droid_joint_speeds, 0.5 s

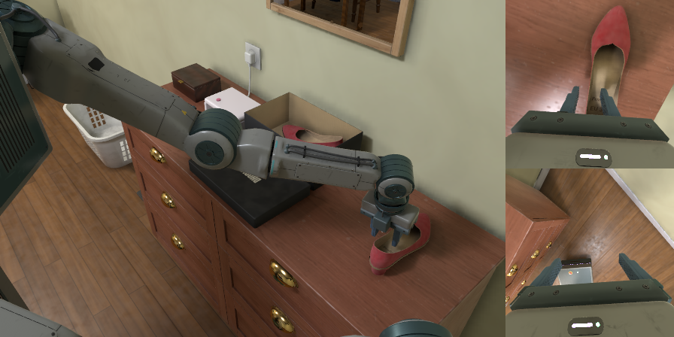R joints 48 0 68 0 -116 0, 725 -240 188, 0 0 -100, 0 -100 0, 110. L joints 59 -3 24 -10 -78 61, 810 238 52, 10 15 -98, 84 -54 0, 40. Torso joints 820. Camera 603 -441 799, -11 77 -63, 99 11 -4

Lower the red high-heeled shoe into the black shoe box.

[0.00, 0.00, 0.00, 0.00, 0.00, 0.00, 0.00, 0.04, 0.00, -0.08, 0.00, 0.03, 0.01, 1.00, 0.000]
